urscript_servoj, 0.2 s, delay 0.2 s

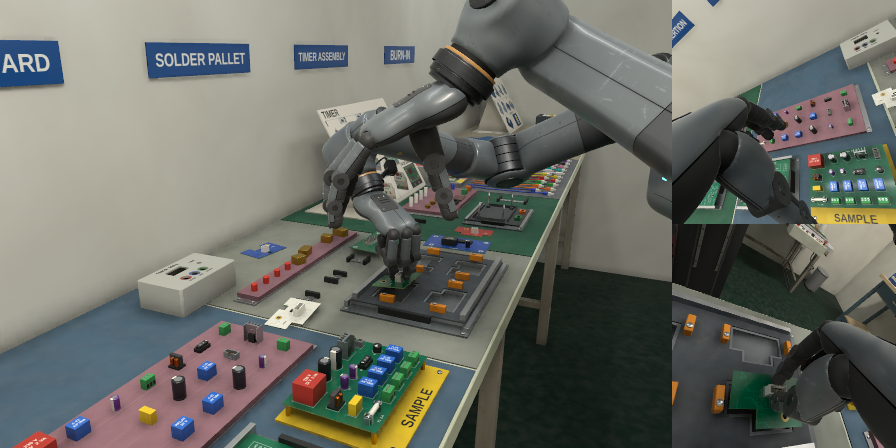R joints 40 44 -29 97 100 -102 -75, 498 -149 53, -4 2 -100, -59 81 4, 0, tips 16 36 124, 24 56 125, 6 45 64, -14 42 57. L joints 54 64 -37 132 57 -95 68, 533 143 242, 0 0 -100, -100 0 0, 96, tips 17 13 122, 29 -106 123, 6 -107 125, -18 -107 121. Torso joints 587. Base. Camera 577 710 401, 3 -95 -30, -100 -3 -1
servoj([0.6910, 0.7693, -0.5093, 1.6980, 1.7396, -1.7880, -1.3076]) # right
rq_move(255) # right
set_thumb([0.016, 0.036, 0.124]) # right
set_index([0.024, 0.056, 0.125]) # right
set_middle([0.006, 0.045, 0.064]) # right
set_ring([-0.014, 0.042, 0.057]) # right
servoj([0.9463, 1.1233, -0.6413, 2.3023, 0.9987, -1.6626, 1.1836]) # left
rq_move(0) # left
set_thumb([0.017, 0.013, 0.122]) # left
set_index([0.029, -0.106, 0.123]) # left
set_middle([0.006, -0.107, 0.125]) # left
set_ring([-0.018, -0.107, 0.121]) # left
set_torso([0.587])
set_base([0.000, 0.000, 0.0000])

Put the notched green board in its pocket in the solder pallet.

servoj([0.6885, 0.7731, -0.5271, 1.7190, 1.7025, -1.7739, -1.3036]) # right
set_thumb([0.019, 0.046, 0.121]) # right
set_index([0.023, 0.046, 0.121]) # right
set_ring([-0.013, 0.042, 0.056]) # right
set_base([0.000, 0.000, -0.0003])
